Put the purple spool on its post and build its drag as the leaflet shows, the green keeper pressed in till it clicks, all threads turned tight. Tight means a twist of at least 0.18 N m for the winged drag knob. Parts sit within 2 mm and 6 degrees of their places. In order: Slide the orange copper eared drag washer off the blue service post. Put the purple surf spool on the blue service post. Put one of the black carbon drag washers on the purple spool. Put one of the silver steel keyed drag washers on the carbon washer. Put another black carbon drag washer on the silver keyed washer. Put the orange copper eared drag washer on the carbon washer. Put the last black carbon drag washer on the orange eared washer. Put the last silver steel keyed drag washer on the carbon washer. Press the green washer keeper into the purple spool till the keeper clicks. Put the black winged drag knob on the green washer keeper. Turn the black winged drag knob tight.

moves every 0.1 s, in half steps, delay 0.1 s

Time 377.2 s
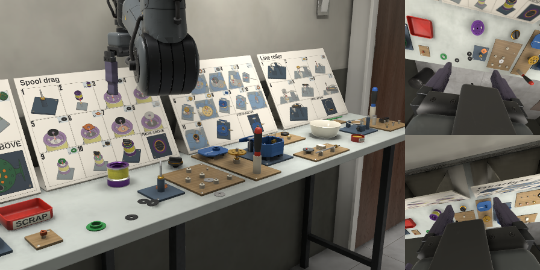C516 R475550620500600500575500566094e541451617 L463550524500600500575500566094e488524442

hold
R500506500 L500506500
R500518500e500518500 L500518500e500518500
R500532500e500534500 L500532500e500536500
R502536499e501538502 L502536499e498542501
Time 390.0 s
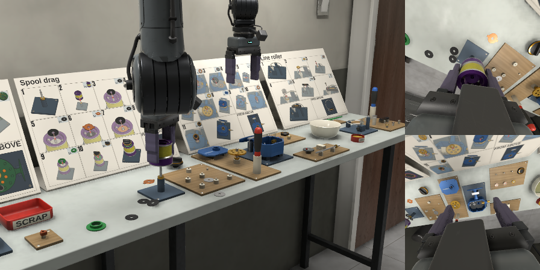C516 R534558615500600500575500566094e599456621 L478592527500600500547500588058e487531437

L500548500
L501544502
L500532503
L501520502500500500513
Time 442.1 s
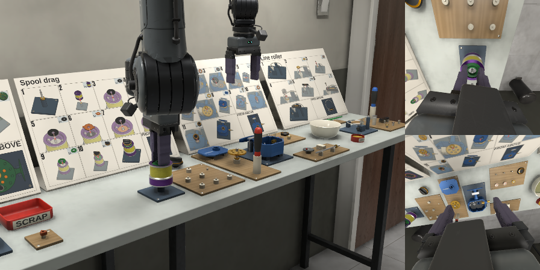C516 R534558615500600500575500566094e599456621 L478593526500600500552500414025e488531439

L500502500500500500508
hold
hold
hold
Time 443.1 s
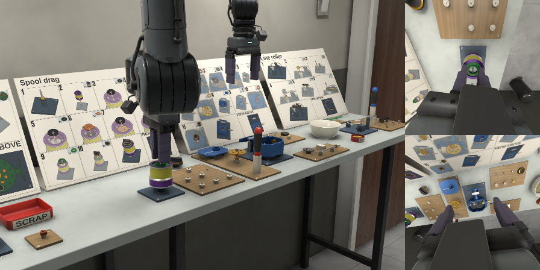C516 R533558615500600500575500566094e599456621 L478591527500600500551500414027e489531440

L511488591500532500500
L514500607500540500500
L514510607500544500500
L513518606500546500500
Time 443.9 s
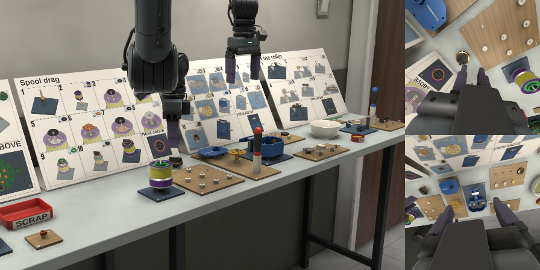C516 R534558615500600500575500566094e599456621 L483596570500600499494499400027e479530482

L502540530502514499500
L502524509
L501508502
hold
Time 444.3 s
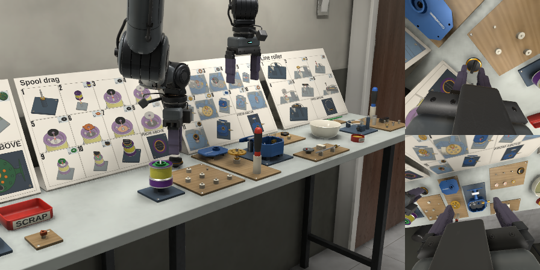C516 R534558615500600500575500566094e599456621 L484603576500600500485500401027e473526492

hold
L499514496501512502500
L499526493501522502500
L498526494500516500500
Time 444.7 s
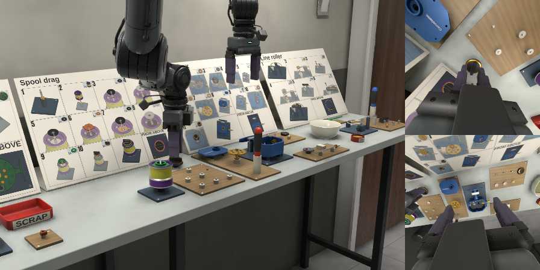C516 R534558615500600500575500566094e599456621 L484605575500600500479500402027e473526492

L500520500
hold
hold
hold
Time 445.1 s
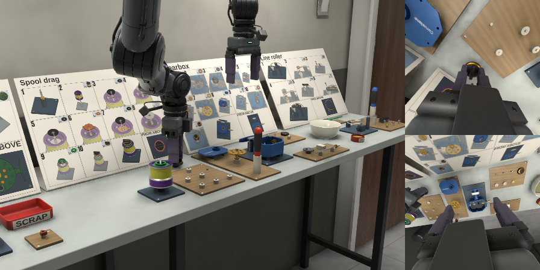C516 R534558615500600500575500566094e599456621 L484609575500600500474500403027e471525494

L499502498500500500473
hold
L500500500
hold
hold
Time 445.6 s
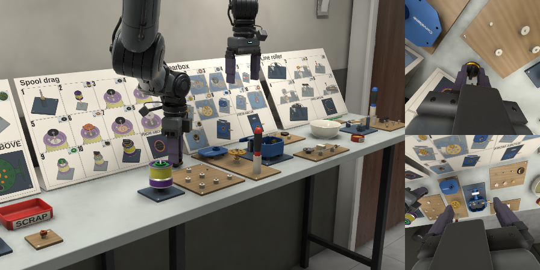C516 R534558615500600500575500566094e599456621 L484609575500600500474500403022e471525493

hold
hold
hold
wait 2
L500482500500496500500
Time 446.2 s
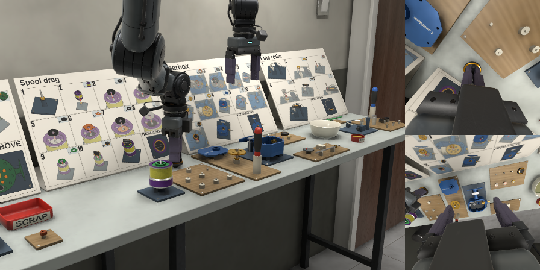C516 R534558615500600500575500566094e599456621 L484609575500600500474500403007e471525493

L499460493500490500500
L498438470500472500500
L494426444500452500500
L490434424497436500500
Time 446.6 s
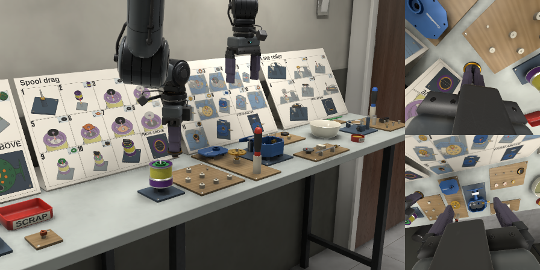C516 R533558616500600500575500566094e599456621 L483598571500600501490501401007e474528488

L488448413497430500500
L488458407498426501500
L488468404498426501500
L488474401498428501500
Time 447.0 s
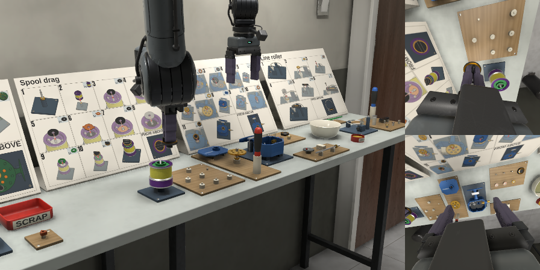C516 R534558615500600500575500566094e599456621 L481587551500600501542501409007e487533467

L487480400500430500500
L488492407499444498500
L490502421497460500500
L495512451498476501500
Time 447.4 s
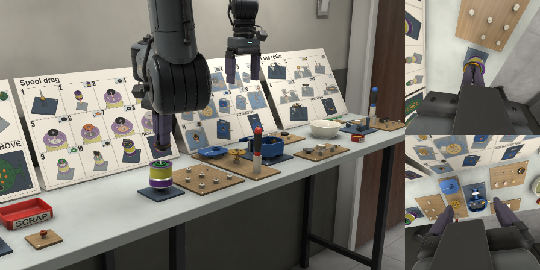C516 R534558615500600500575500566094e599456621 L478583530500600500578500438007e493532445

L497518479500488500500
hold
L502504499
hold
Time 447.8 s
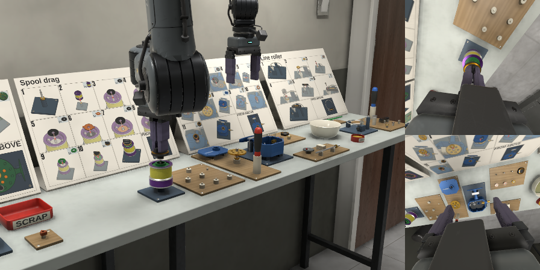C516 R534558615500600500575500566094e599456621 L477586526500600500583500445007e492531438

hold
L500506500
L500510500
L500512500
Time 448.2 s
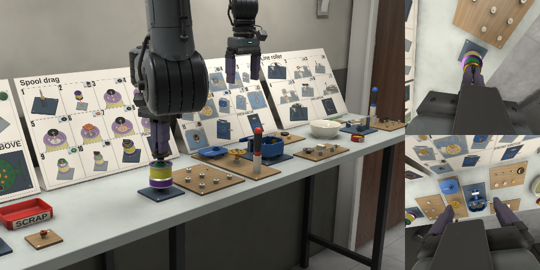C516 R534558615500600500575500566094e599456621 L478587526500600500583500444007e492531438

L500512500
L500514500
L500512500
L500506500
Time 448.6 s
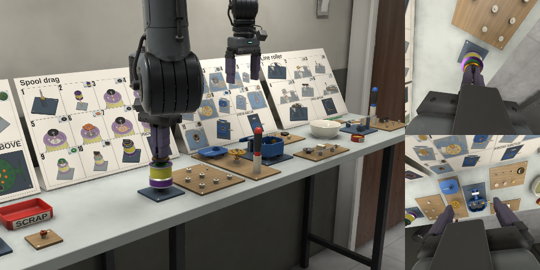C516 R534558615500600500575500566094e599456621 L478590526500600500583500444007e490531438

L502502499
hold
hold
L500500497500522500500
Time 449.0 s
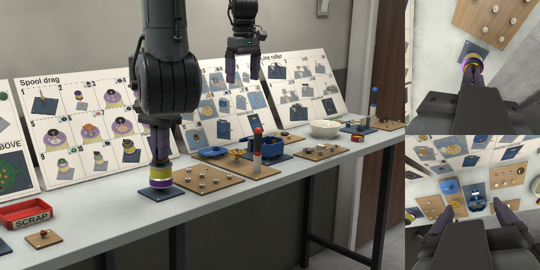C516 R533558615500600500575500566094e599456621 L477590526500600500583500445007e489531438

L502500499500546500500
L502500499500570500500
L502500499500590500500
L502500499500598500500
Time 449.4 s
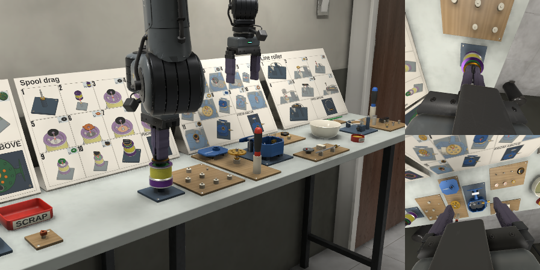C516 R533558615500600500575500566094e599456621 L478590526500600500554500416007e490531439

L502500499500598500500
L502500499500598500500
L502500499500598500500
L502500499500598500500
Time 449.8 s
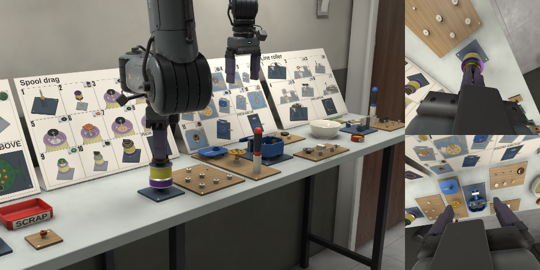C516 R533558616500600500575500566094e599456621 L478590526500600500482500402007e493531443

L502500499500598500500
L502500499500598500500e515500514
L502500499499594498500e508500503
L502500499499578498500
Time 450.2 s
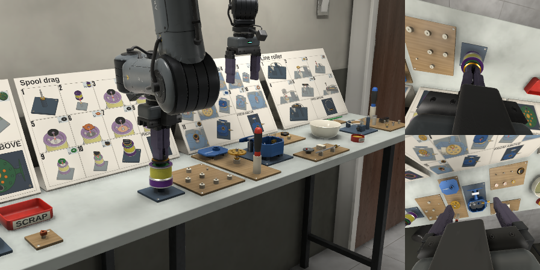C516 R533558615500600500575500566094e599456621 L478590526500600500419500441007e496532448

L502500499500556500500e503498500
L502500499500528500500
L502500499499508498500
hold
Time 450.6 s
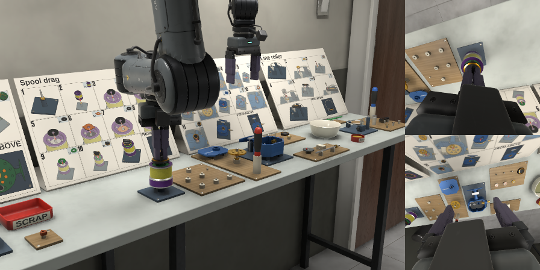C516 R533558615500600500575500566094e599456621 L478590526500600500404500472007e496532448

hold
L502500499500500500539
hold
hold
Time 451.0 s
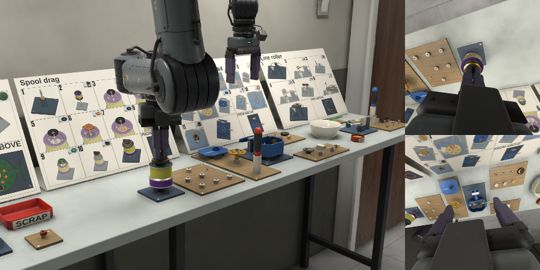C516 R533558615500600500575500566094e599456621 L478590526500600500404500473007e496532447

hold
hold
hold
hold
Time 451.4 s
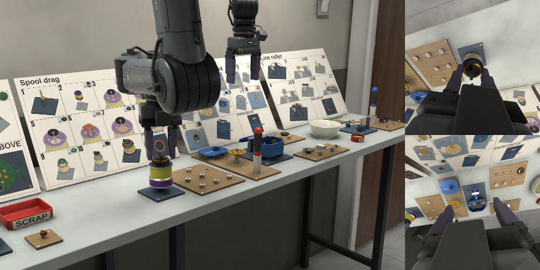C516 R534558615500600500575500566094e599456621 L478590526500600500404500473046e496532447

hold
L500500500500494500500
L500500500500474500500
L500500500500448500500
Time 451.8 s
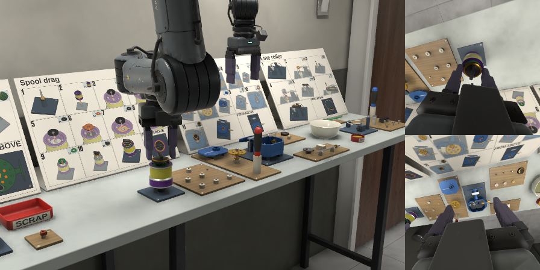C516 R534558615500600500575500566094e599456621 L478590526500600500405500468046e496532447

L500500500500418500500
L500500500500394500500
L500500500500386500500
L500500500500384500500
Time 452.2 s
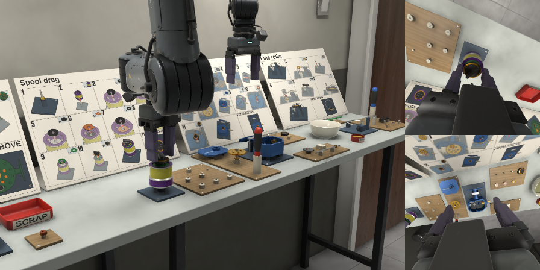C516 R534558615500600500575500566094e599456621 L478591526500600500446500416046e494532444

L500500500500384500500
L500500500500384500500
L500498500501382502500
L499500498501384502500
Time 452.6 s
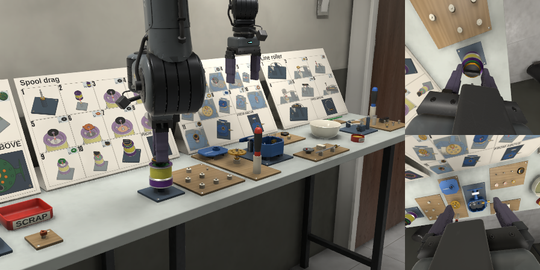C516 R534558615500600500575500566094e599456621 L478591526500600500532500405046e491531439

L499500498500384500500
L501500502500384500500
L501500502500384500500
L500500500500384500500
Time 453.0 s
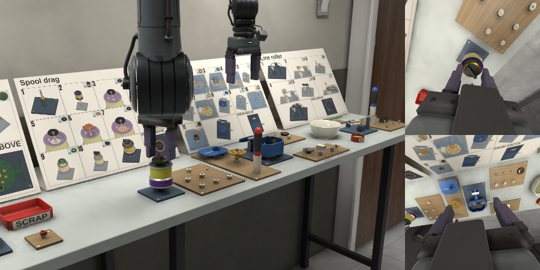C516 R534558615500600500575500566094e599456621 L478591526500600500594500465046e486531436

L500500500500384500500
L500500500500382500500
L500500500500382500500
L500500500500384500500
